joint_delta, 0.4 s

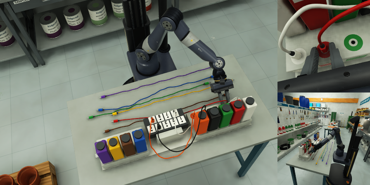R joints -43 34 88 -58 36 84, 549 307 78, 72 0 -69, 1 -100 2, 24. Torso joints 378. Base. Camera 1222 -237 1443, -55 7 -83, 27 96 -10

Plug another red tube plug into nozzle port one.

R468428518595564390500 B500500500
